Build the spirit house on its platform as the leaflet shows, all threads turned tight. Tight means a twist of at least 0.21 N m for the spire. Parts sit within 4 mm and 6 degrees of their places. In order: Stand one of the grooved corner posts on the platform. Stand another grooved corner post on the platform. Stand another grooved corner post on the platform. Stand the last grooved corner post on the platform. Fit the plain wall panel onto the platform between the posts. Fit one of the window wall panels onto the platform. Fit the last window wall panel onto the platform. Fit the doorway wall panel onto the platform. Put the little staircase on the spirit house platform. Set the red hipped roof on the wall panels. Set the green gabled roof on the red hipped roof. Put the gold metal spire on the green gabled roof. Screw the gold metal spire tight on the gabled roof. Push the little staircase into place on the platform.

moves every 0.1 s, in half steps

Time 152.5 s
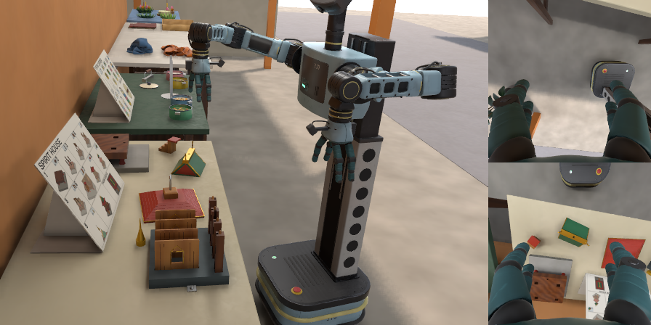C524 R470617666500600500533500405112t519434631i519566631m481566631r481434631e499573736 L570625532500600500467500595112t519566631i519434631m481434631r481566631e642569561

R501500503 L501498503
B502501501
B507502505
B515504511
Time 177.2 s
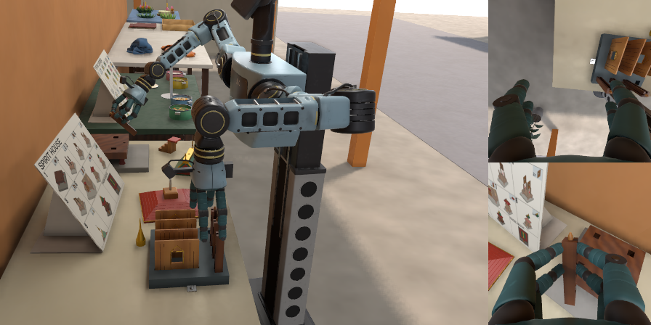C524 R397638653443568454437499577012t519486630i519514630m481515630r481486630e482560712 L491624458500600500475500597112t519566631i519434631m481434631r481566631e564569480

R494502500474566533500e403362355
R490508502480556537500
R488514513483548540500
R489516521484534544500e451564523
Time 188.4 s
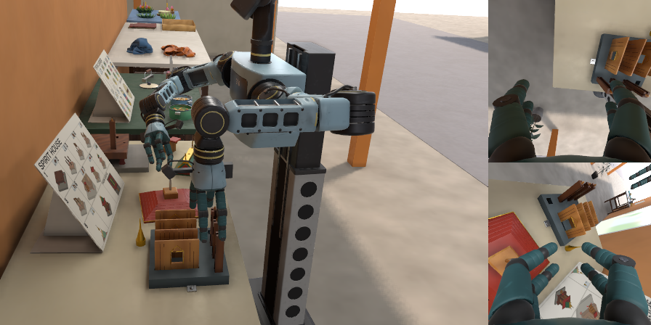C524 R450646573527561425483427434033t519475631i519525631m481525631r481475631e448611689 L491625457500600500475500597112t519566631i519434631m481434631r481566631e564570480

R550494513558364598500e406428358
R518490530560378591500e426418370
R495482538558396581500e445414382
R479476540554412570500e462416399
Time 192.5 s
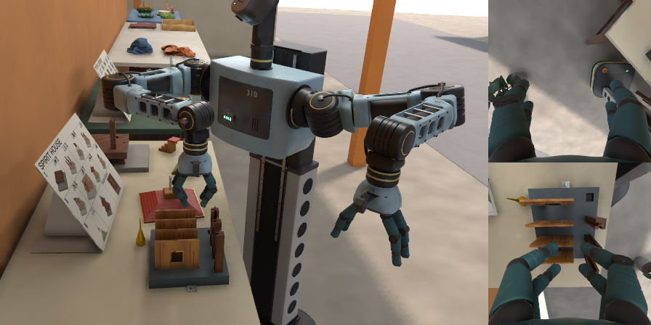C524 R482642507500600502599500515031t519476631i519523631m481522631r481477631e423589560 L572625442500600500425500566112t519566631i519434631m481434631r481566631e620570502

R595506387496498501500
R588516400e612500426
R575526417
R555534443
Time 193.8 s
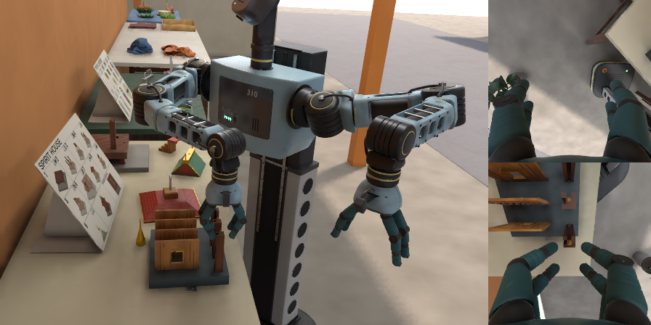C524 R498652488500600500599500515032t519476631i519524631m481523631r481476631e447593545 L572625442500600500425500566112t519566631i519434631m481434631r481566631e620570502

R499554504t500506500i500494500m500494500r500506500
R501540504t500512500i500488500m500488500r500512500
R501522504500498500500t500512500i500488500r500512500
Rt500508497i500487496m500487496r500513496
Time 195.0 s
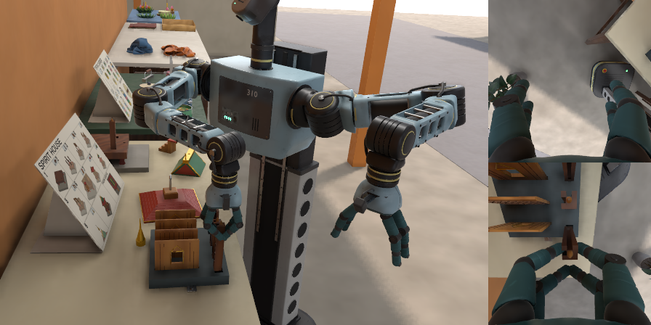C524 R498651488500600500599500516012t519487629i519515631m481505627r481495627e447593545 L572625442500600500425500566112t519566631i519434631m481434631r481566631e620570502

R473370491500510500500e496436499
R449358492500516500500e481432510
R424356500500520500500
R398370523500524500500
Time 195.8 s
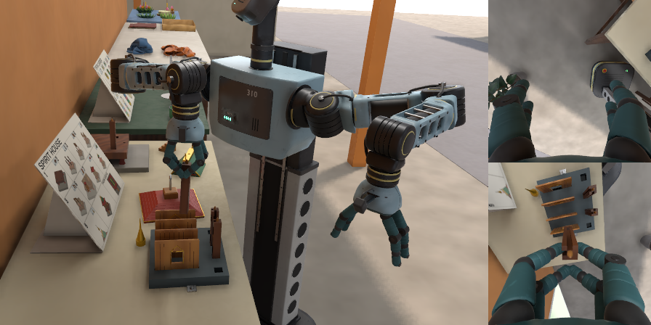C524 R473614496500600499600500494011t519487629i519515631m481505627r481495627e428575557 L572625442500600500425500566112t519566631i519434631m481434631r481566631e620570502

R382468638502534500500e394472631
R389478646502534500500e405476646
R395486652504536501500e417486655
R401492655504538501500e432500661
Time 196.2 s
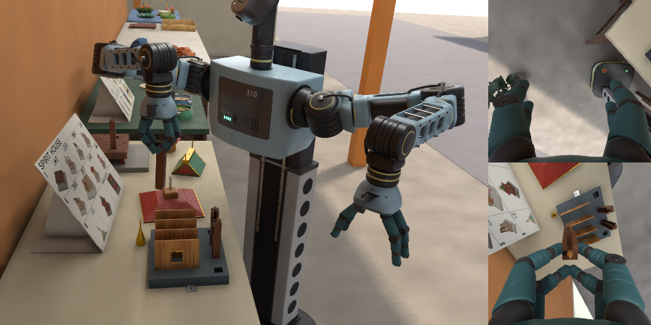C524 R455610517500600498597500476011t519487629i519515631m481505627r481495627e412571579 L572625442500600500425500566112t519566631i519434631m481434631r481566631e620570502

R404498658504538499500e447514668
R406502658504538499500e464520674
R408504661504538499500
R410506661504540499500t500528484i500457465
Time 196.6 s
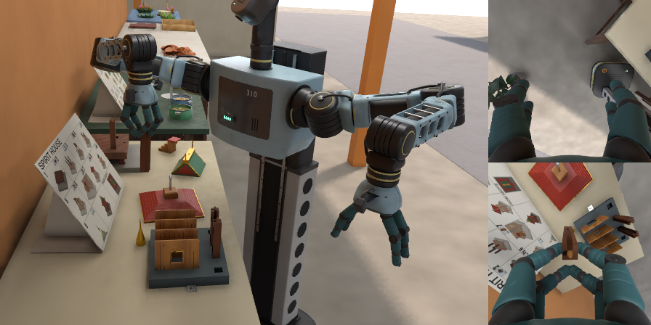C524 R440609541500600498590499456011t519487629i519515631m481505627r481495627e404574607 L572625442500600500425500566112t519566631i519434631m481434631r481566631e620570502

R414508662504540501500
R414510662504540501500
R415512663504540499500
R415512663504540499500
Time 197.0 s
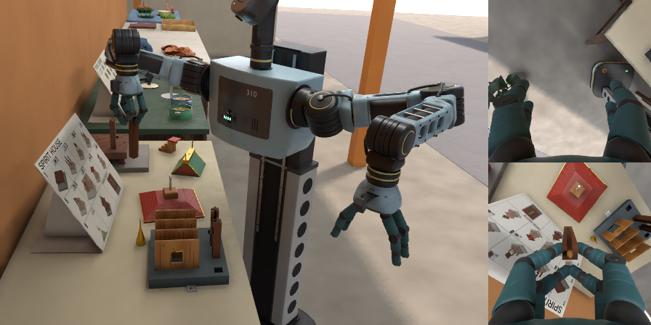C524 R426611566500600498579499438011t519487629i519515631m481505627r481495627e410581637 L572625442500600500425500566112t519566631i519434631m481434631r481566631e620570502

R415514663504540499500
R415514663504540501500
R414516662504538501500
R414518660502538500500e624502598 Le500500500
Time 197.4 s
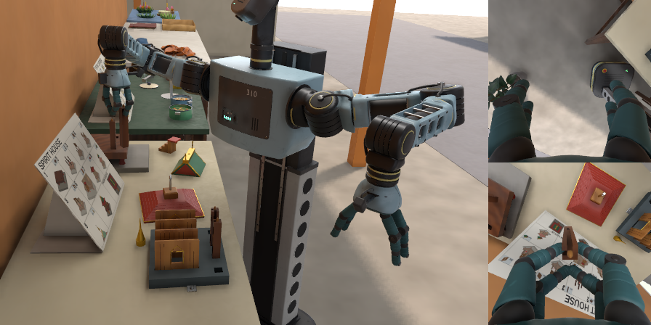C524 R412613591500600499564499423011t519487629i519515631m481505627r481495627e426587661 L572624443500600500425500566112t519566631i519434631m481434631r481566631e620570502

R412520660502538500500e625472580
R408520659504536501500e615440561
R404518658504534501500e593430539
R399520655505534503500e563446521
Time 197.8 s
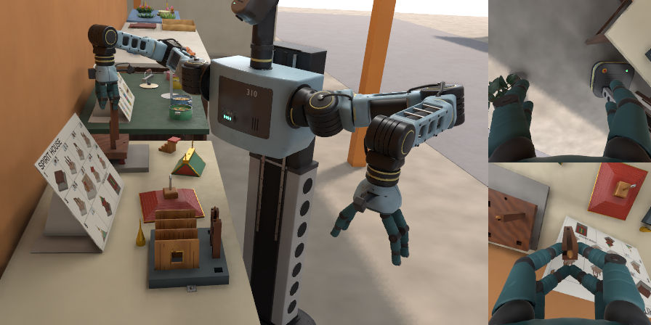C524 R398616615502600498547498412011t519487629i519515631m481505627r481495627e445582672 L572624443500600500425500566112t519566631i519434631m481434631r481566631e620570502

R394522649503532503500e529466507
R389528644503532503500e499488498
R383534636503530503500
R374546620503528503500
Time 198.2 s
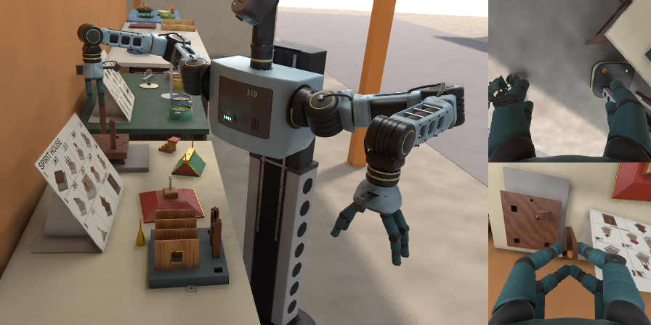C524 R380620638501600498532498405011t519487629i519515631m481505627r481495627e447578672 L572624443500600500425500566112t519566631i519434631m481434631r481566631e620570502

R371556600503524503500i500456464
R379570566503520503500
R399578535503514503500
R431576512505510503500
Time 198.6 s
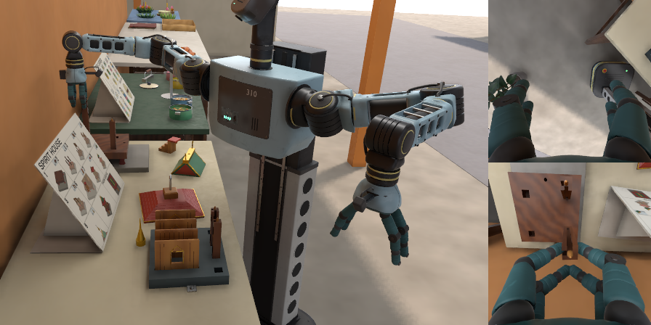C524 R361630650502600498520498402011t519487629i519514631m481505627r481495627e435580666 L572624443500600500425500566112t519566631i519434631m481434631r481566631e620570502

R460564503
R484542500
R496522501
hold
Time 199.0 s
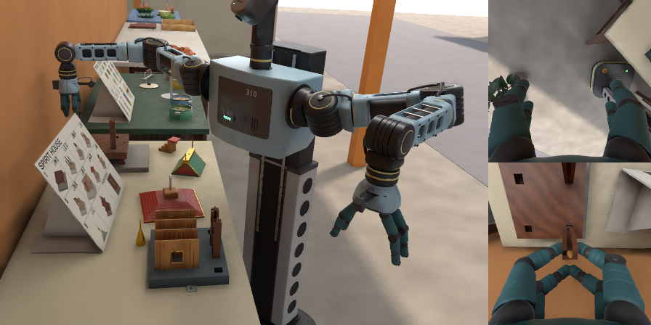C524 R356638650501600500518500402011t519487629i519514631m481505627r481495627e431581664 L572624443500600500425500566112t519566631i519434631m481434631r481566631e620570502

hold
Rt500527485
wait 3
R500500498
hold
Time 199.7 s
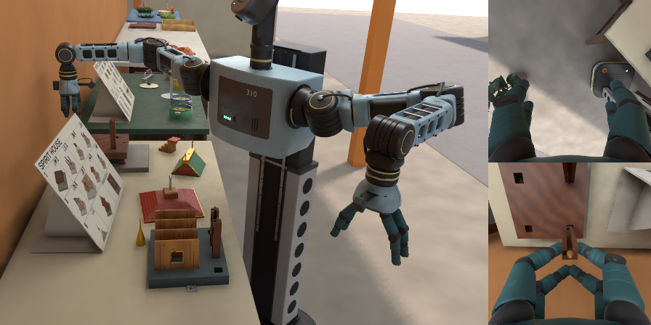C524 R356638650500600500518500402012t519487629i519514631m481505627r481495627e431581664 L572624443500600500425500566112t519566631i519434631m481434631r481566631e620570502

hold
hold
R503504497
R503510495
R503514495
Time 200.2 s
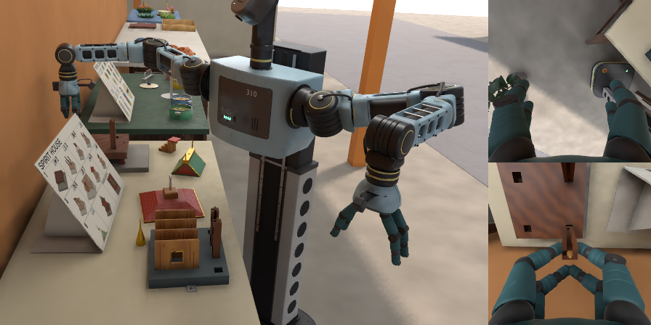C524 R356639650500600500518500402012t519487629i519514631m481505627r481495627e431581664 L572624443500600500425500566112t519566631i519434631m481434631r481566631e620570502

R503514497
R502512499
R500512500i500456463
R500512500
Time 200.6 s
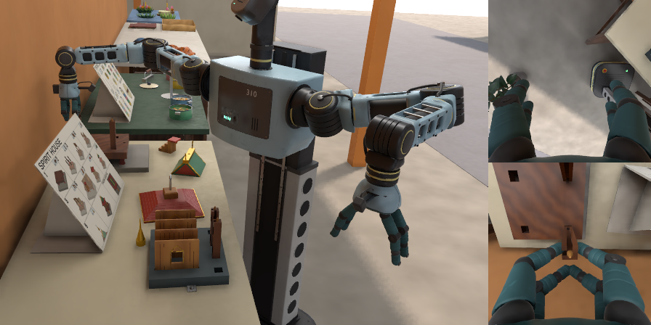C524 R356641649500600500518500402011t519487629i519514631m481505627r481495627e431581664 L572624443500600500425500566112t519566631i519434631m481434631r481566631e620570502

R502512500
R501514502496500499500
R501516506494500501500
R500520508492500500500
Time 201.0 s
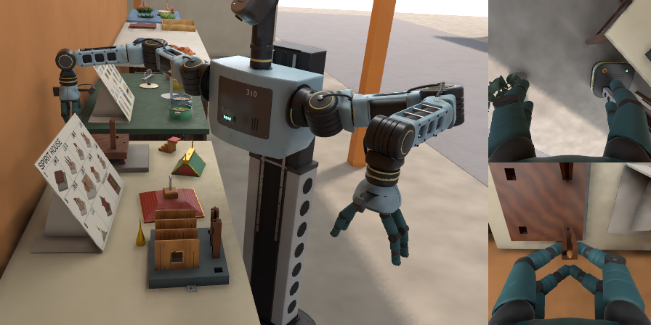C524 R356644649500600499518499402011t519487629i519514631m481505627r481495627e430582664 L572624443500600500425500566112t519566631i519434631m481434631r481566631e620570502

R500524508
R501522506496500499500
R501516502
R502508500498500500500
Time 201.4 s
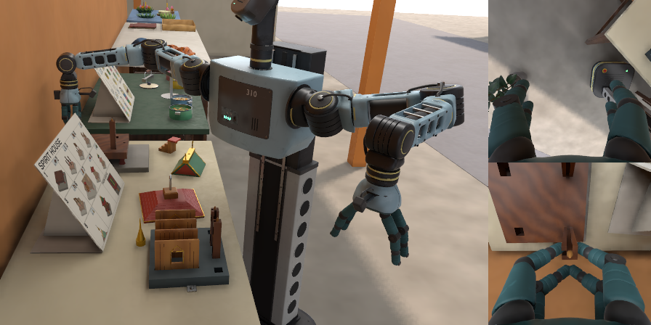C524 R356647650501600496518496402011t519487629i519514631m481505627r481495627e430582663 L572624443500600500425500566112t519566631i519434631m481434631r481566631e620570502

hold
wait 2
Rt500521490i501464475m500475482r500525482
Rt500507497i500486494m500491495r500509495
Rt500499500i500501500m500501500r500499500
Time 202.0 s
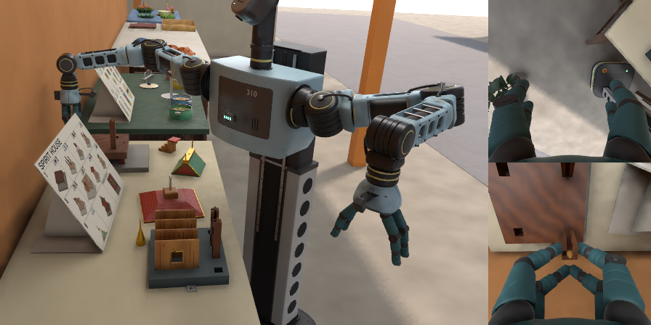C524 R356648650501600496518496402013t519486630i519515631m481505627r481494627e430582663 L572624443500600500425500566112t519566631i519434631m481434631r481566631e620570502

Rt500497500i500503500m500503500r500497500
Rt500496500i500505500m500505500r500495500
Rt500491501i500508500m500512502r500488502
Rt500491501m500513503r500487503
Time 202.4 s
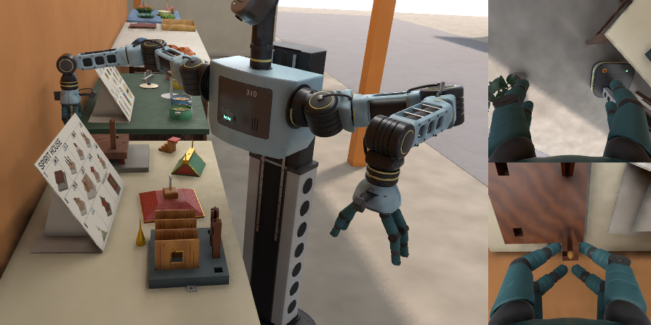C524 R356648650501600496518496402026t519479630i519521631m481513628r481487628e430582663 L572624443500600500425500566112t519566631i519434631m481434631r481566631e620570502

Rt500495501i500504500m500512503r500488503
Rm500508502r500492502
hold
R502496500m500503501r500497501
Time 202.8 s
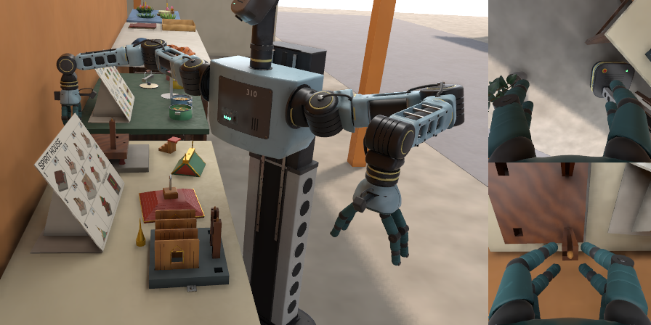C524 R356648650501600496518496402032t519476631i519524631m481522630r481477630e430582663 L572624443500600500425500566112t519566631i519434631m481434631r481566631e620570502

R502482500
R502462500
R502440500
R502422500
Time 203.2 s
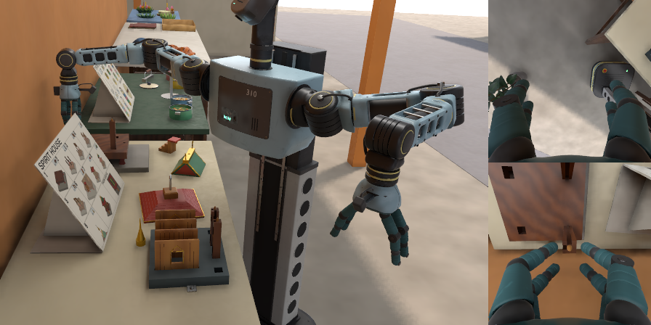C524 R356642650501600496518496402032t519476631i519524631m481523631r481476631e431582664 L572624443500600500425500566112t519566631i519434631m481434631r481566631e620570502

R506402501502500500500
R513388497504500501500
R528382484e513494507
R548386464504500499500
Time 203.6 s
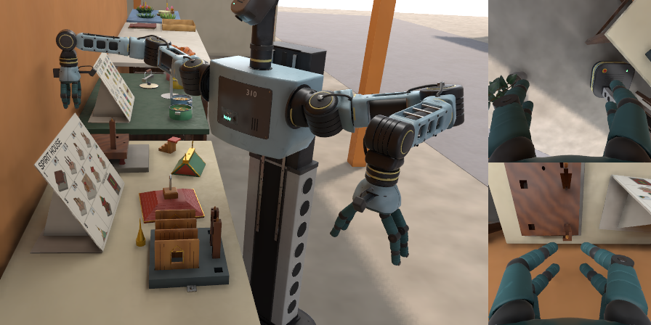C524 R358625649500600497518497402032t519476631i519524631m481523631r481476631e432580664 L572624443500600500425500566112t519566631i519434631m481434631r481566631e620570502

R571404435506500499500
R588424408e533478518
R600450384504500501500e533470516
R605468371e528466511
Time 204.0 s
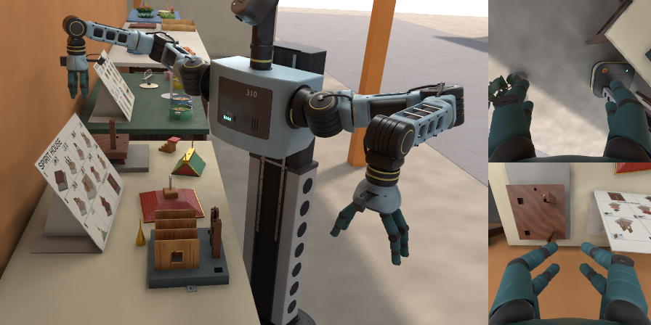C524 R371613635499600500518501402032t519476631i519524631m481523631r481476631e437578667 L572624443500600500425500566112t519566631i519434631m481434631r481566631e620570502

R608486361e517478506
R606496359
R607506357
R605510357497502495500
